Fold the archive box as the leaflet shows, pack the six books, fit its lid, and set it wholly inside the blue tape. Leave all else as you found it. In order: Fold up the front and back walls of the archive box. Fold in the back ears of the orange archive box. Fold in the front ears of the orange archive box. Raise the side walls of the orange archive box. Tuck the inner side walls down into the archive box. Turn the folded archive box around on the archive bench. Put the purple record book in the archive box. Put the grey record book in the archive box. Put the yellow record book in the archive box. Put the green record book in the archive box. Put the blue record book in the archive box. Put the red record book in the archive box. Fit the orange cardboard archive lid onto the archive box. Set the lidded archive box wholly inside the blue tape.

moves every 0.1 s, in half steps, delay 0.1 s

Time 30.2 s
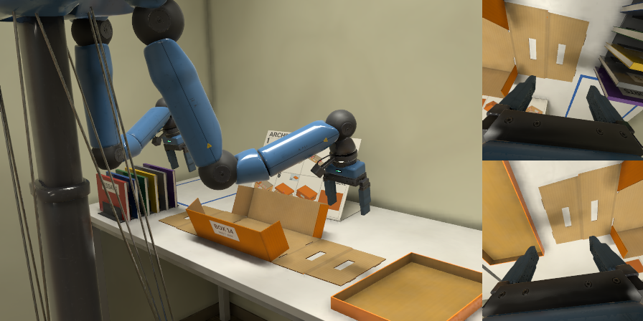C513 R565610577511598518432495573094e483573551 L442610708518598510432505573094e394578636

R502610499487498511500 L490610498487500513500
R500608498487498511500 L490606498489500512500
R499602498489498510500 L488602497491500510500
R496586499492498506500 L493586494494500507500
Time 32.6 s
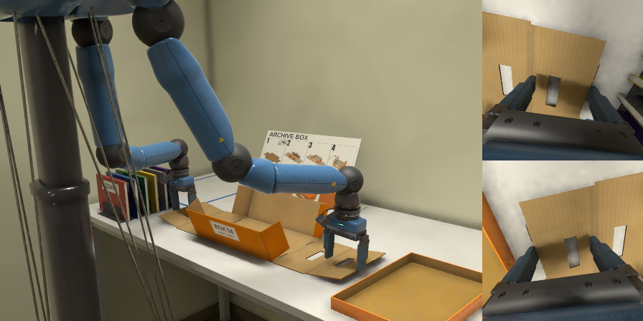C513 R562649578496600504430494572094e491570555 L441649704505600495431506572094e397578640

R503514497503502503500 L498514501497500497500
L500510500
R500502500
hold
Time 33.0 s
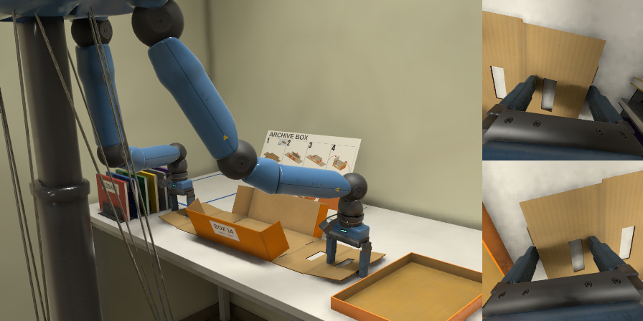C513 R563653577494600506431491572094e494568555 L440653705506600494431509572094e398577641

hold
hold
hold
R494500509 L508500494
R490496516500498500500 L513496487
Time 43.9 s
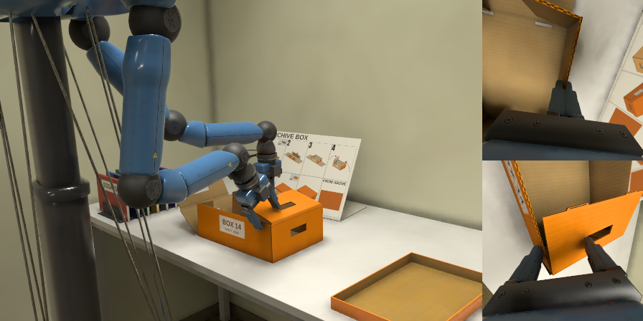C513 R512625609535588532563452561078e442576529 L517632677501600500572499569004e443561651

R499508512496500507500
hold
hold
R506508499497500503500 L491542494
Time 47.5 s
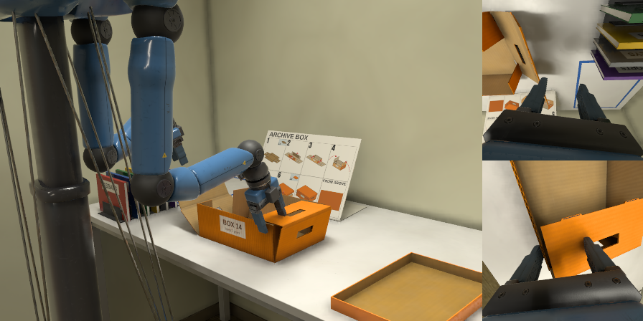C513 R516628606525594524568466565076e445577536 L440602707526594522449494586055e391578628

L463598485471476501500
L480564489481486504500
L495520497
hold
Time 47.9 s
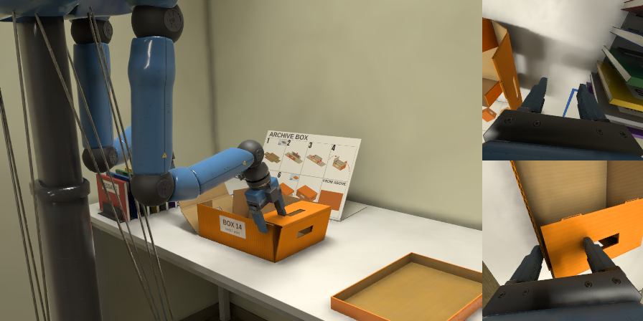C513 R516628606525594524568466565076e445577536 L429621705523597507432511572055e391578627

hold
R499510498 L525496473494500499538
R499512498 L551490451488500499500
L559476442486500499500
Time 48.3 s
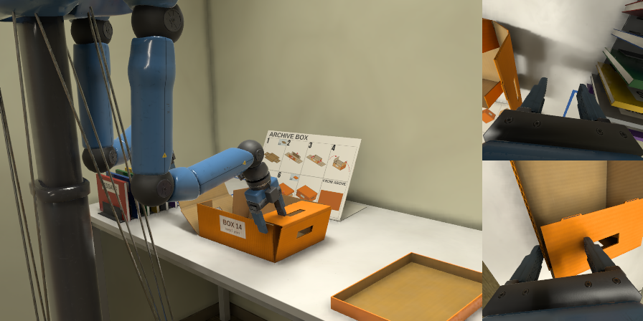C513 R516629606525594524568466565076e445577536 L431621703523597505432512572055e391578626

L562464441484500498500
L565468437483502496500
L569476435481502493500
L573486429477504492500
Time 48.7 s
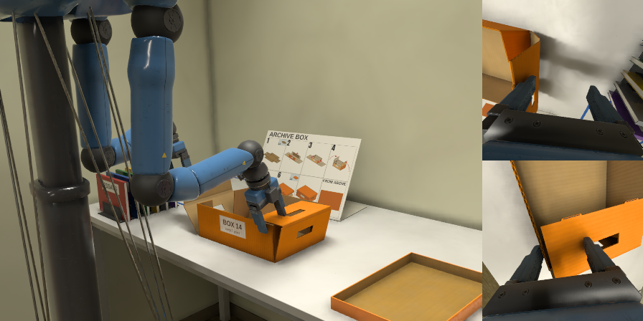C513 R516629606525594524568466565076e445577536 L444615690524597494432521570093e389578627

L576496426473504491500
L575510428473504491500
L572522431475506492500
L562532441480504489500
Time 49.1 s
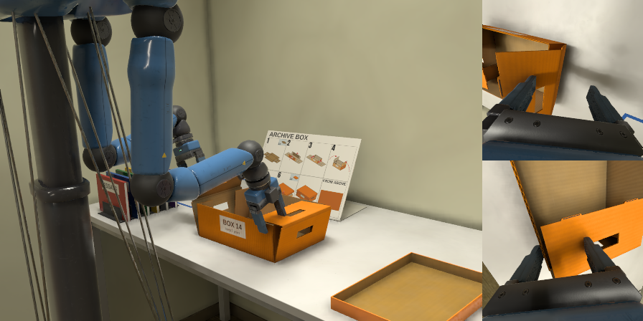C513 R516629606525594524568465565075e445577536 L459614674528593476435536567093e390578630

L553538449484502488500
L549540452495500497500
L545540457507500506500
L532538471519500517500
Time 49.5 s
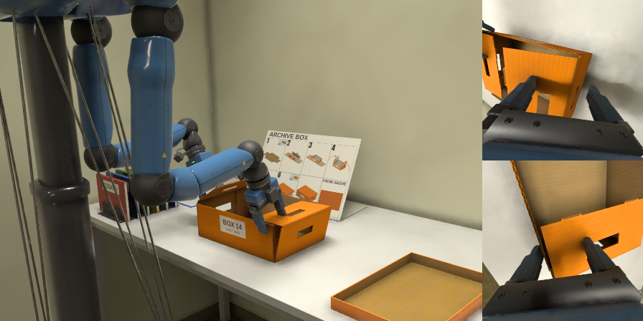C513 R516629606525594524568465565075e445577536 L470621663532588466439547564093e390578631

L515538487526500527493
L504544499528500527500
L499552504525500525470
L491554510518500519500
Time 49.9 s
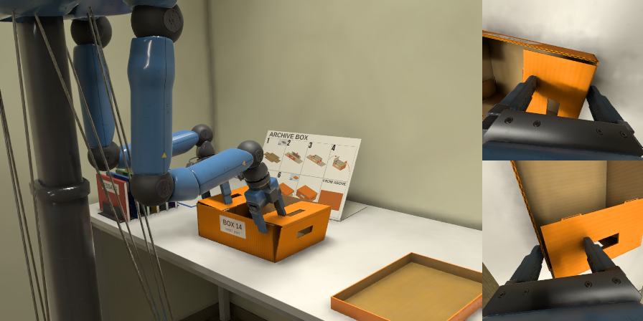C513 R516629606525594524568465565075e445577536 L475631658517597483433524570088e393578634

L487554513513500513465
L484550517510500511500
L484540517508500510460
L481534520508500508460
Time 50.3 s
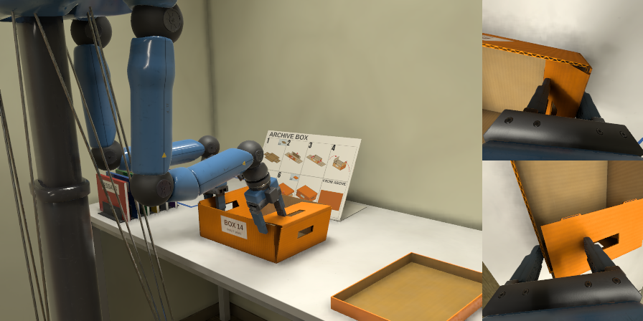C513 R516629606525594524568466565075e445577536 L472641661505600495431507572041e395578634

L478530521506500508500
L484526515
hold
hold
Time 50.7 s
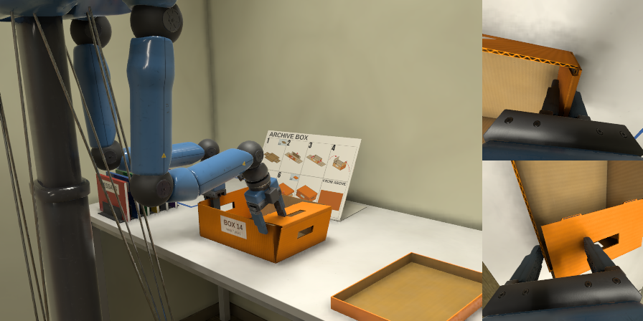C513 R516629605525594524568465565075e445577536 L470643663502600499431502572016e395578634

hold
L492522506
hold
hold
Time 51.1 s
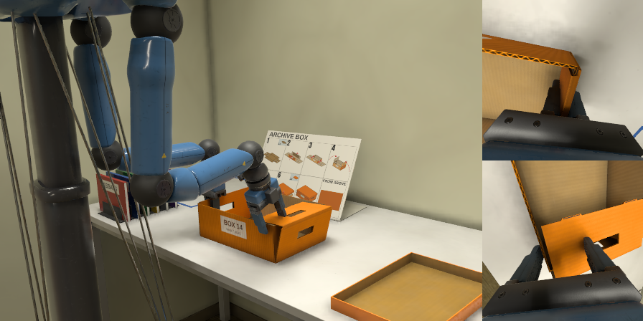C513 R516629605525594524568465565075e445577536 L469643664501600500431500572013e395578634

hold
hold
hold
hold
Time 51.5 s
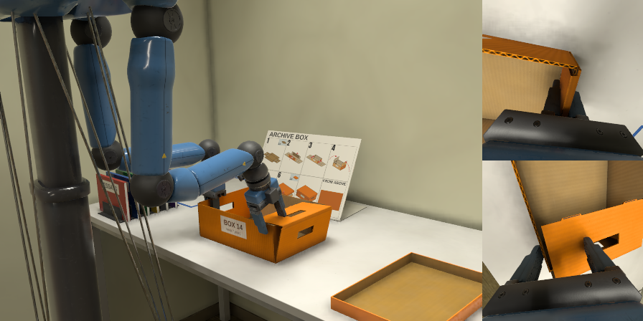C513 R516629605525594524568465565075e445577536 L469643664501600501431500572013e395578634

hold
hold
R496498472492476506519
R495488445490450508500
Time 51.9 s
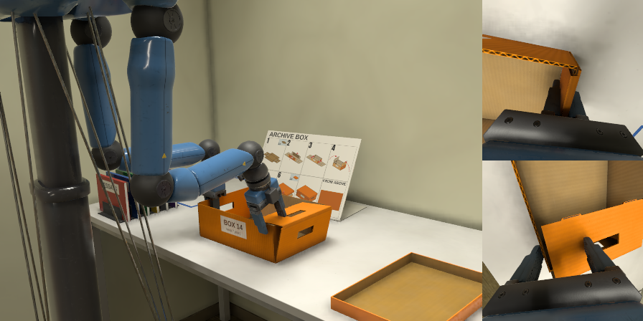C513 R516629605525594524568466565075e445577536 L469643664501600501431500572013e395578634

R503488443493432504500
R515492454498424501500
R524496471498430501500
R523498489496440501500
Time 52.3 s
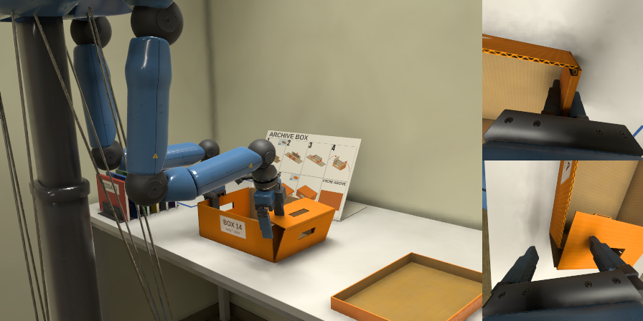C513 R516627595512595528538470588094e442577538 L469643664501600500431500572013e395578634

R523500497498448501500
R523500499498450500500
R523502506498450500500
R524504512500450500500
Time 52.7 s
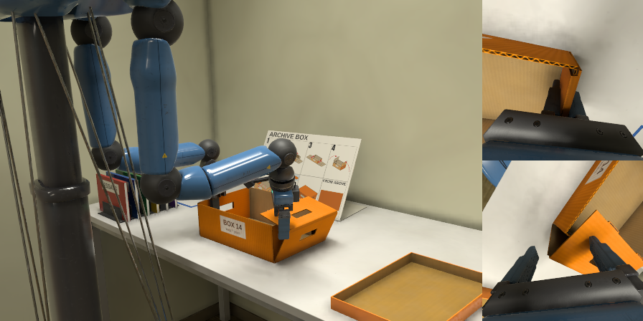C513 R521626591499595530496470595094e451578543 L469643664501600501431500572013e395578634

R525504514500450500500
R525502516502452500500
R520502517502458500500
R517504516500464502500
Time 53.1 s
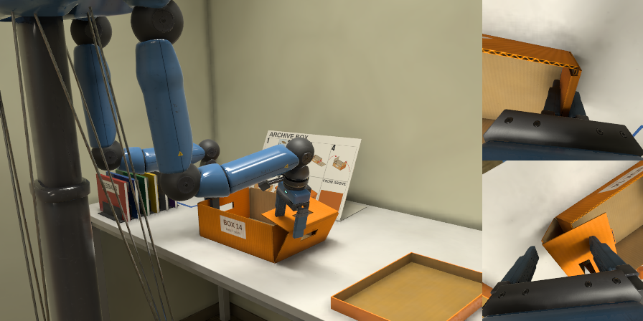C513 R527626593486595528457469585094e462578548 L469643664500600501431500572013e395578634

R515504516500468502500
R514504518502470500500
R492500533503480503500
R461494552506492508500
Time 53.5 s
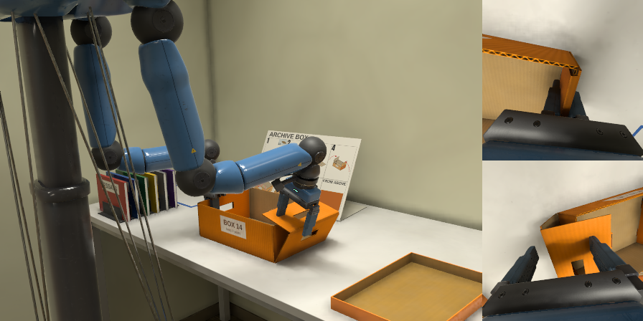C513 R530627596478594524436467570094e470576551 L469643664501600501431500572013e395578634

R444492562510500511500
R442492560510502511500
R461506542497500497500
R483526520480500481492
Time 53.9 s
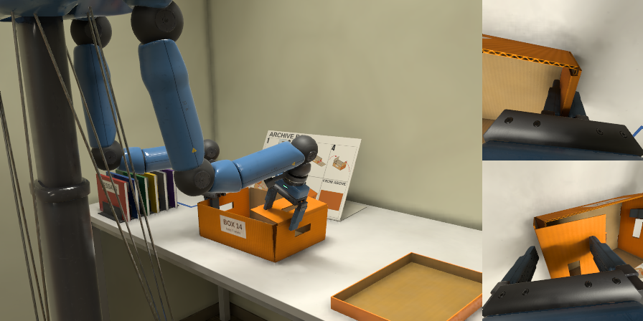C513 R520625608471591530437459565094e468577552 L469643664501600500431500572013e395578634

R498542508476500473500
R504550501476500473470
R507556496480500481500
R508562494486498488465
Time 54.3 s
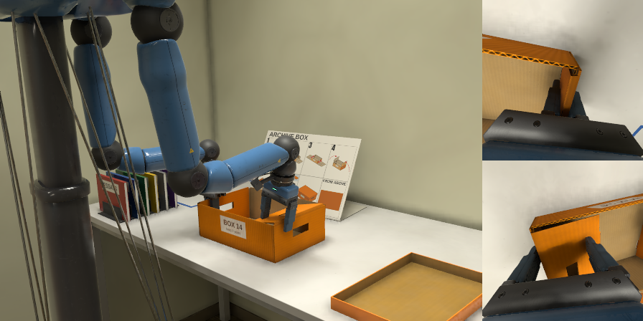C513 R519632609489599513432483571075e464577552 L469643664500600501431500572013e395578634

R511560490489498493500
R509554490493500496490
R512544486493500494460
R519532482493500494460
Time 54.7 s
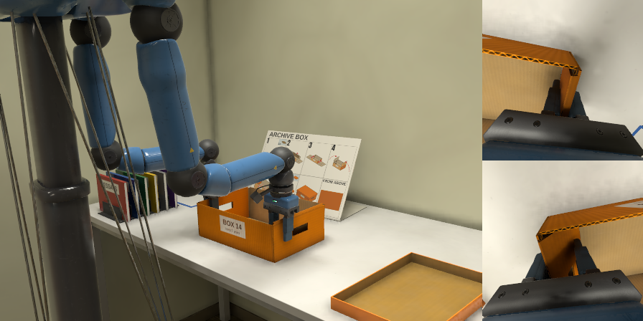C513 R522640607497600504430495572041e464577553 L469643665501600501431500572013e395578634

R518518484495500497500
hold
hold
hold
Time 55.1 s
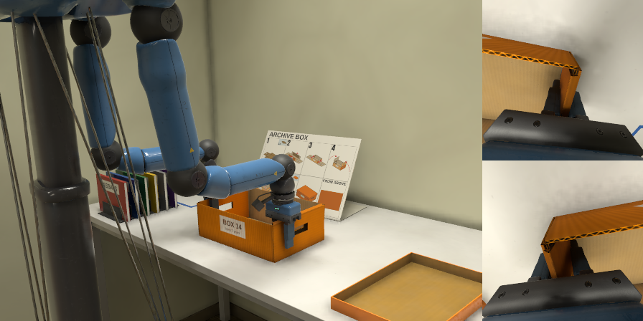C513 R523646604499600501430499572023e464577553 L469643665501600501431500572013e395578634

hold
hold
hold
hold
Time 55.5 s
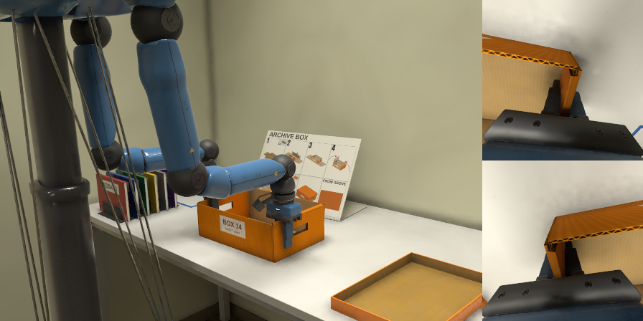C513 R524646604500600500431500572013e464577553 L469643665501600501431500572013e395578634

hold
hold
R502512500500500500508 L498528500498500501508
R502522500 L498536500
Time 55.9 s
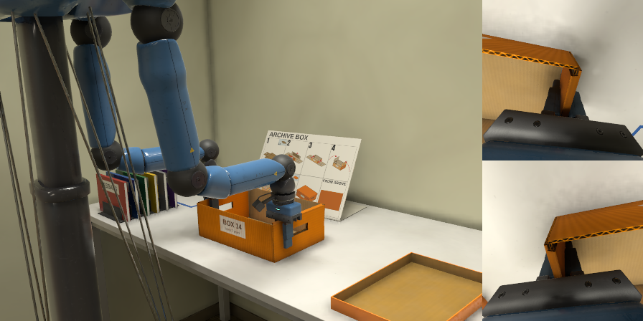C513 R524646604500600500431500572013e464577553 L469643665501600501431500572013e395578634

R502530500 L498544500
R502538500 L498552500
R502538500 L498556500
R502540500 L500540502
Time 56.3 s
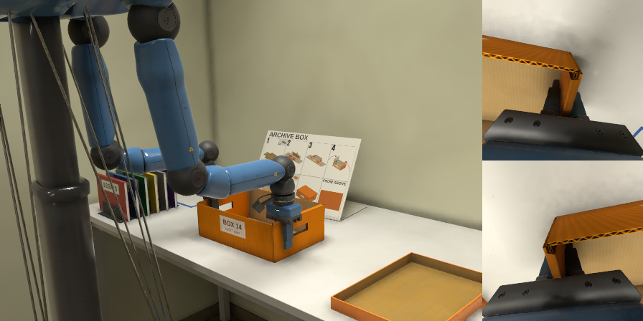C513 R524647604501600500431500572014e465577553 L468646664500600501431499572014e396578635

R502540500 L500538502
R502542500
L501536502
hold
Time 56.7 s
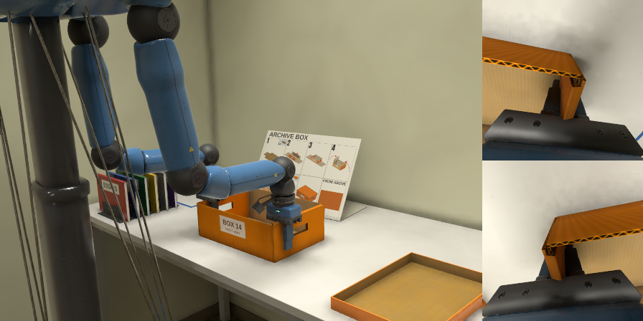C513 R524647604501600500431500572014e465577554 L468647664500600500431500572014e397578635

L501536502
hold
hold
hold
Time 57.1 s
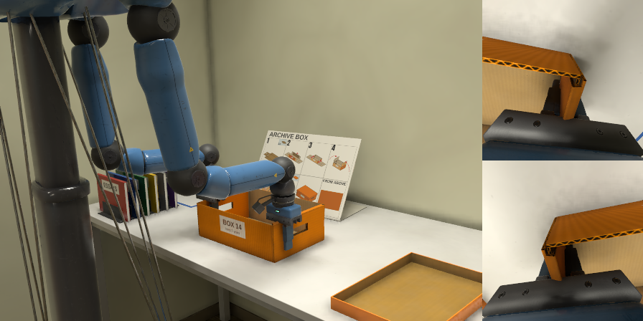C513 R524647604501600500431501572014e465577554 L468647664500600500431500572014e397578635

hold
R502540500
hold
hold
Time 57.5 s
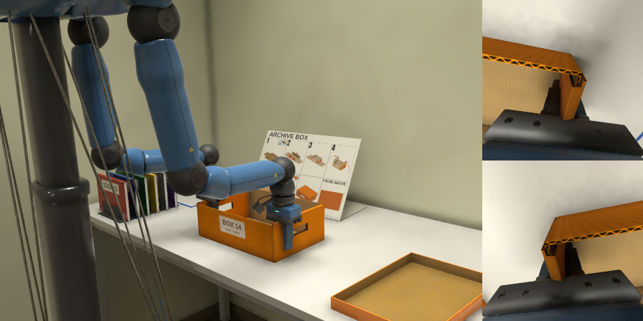C513 R524647604501600500431501572014e465577554 L468647664500600500431500572014e397578635

R502540500500498502500
hold
L501538502
R502542500
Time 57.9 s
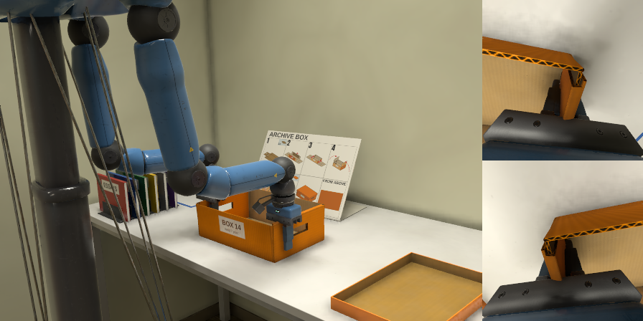C513 R524647604501600500431500572014e465577554 L468647664500600500431500572014e397578635

L501540502
R502544500 L501542502
hold
hold
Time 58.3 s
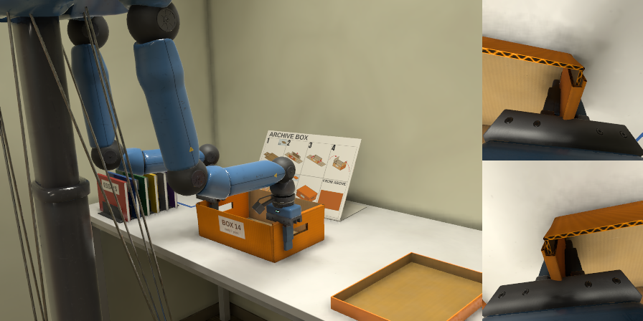C513 R524647604501600500431500572014e465577554 L468647664500600500430500572014e397578635

hold
hold
hold
hold
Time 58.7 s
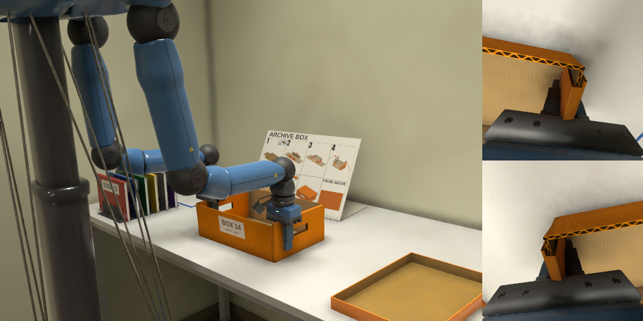C513 R524647604501600500431500572014e465577554 L468647664500600500430500572014e397578635

hold
hold
hold
hold
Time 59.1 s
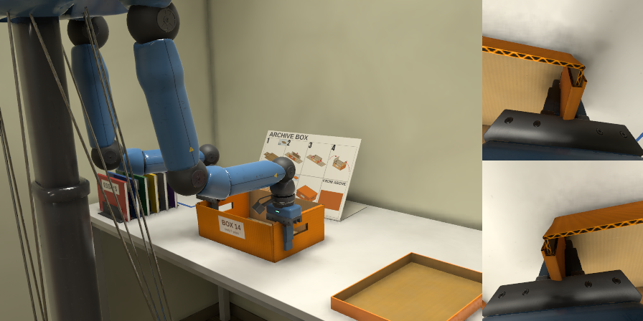C513 R524647604501600500431500572014e465577554 L468647664500600500430500572014e397578635

R502544500500498502509 L501542502500500500509
hold
hold
R502546500
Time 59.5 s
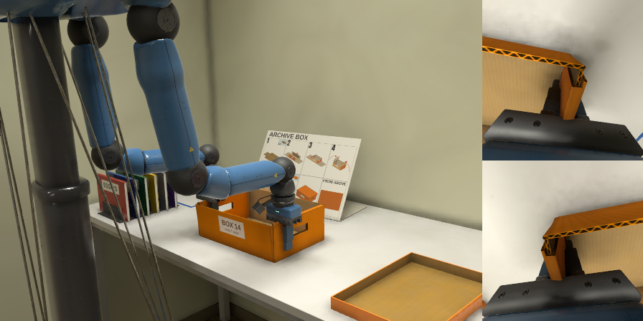C513 R524647604501600500431500572014e465577554 L468647664500600500430500572014e397578635

hold
hold
hold
hold
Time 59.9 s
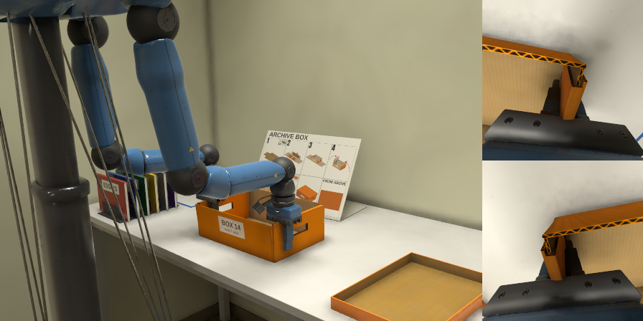C513 R524647604501600500431500572014e465577554 L468647664500600500430500572014e397578635

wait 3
R502520500500498502510 L500520502500500500510
R502500500500498502518 L500502502500500500518
R502498500 L501498502
R500500500500500500500 L500500502
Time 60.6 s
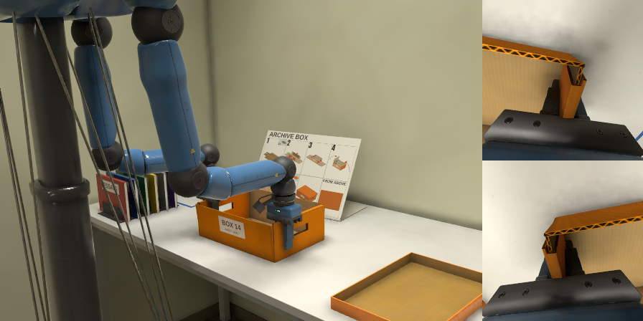C513 R525647604500600500430500572014e464578553 L469647665500600500430500572022e395578634

hold
hold
hold
R502494500 L500496500
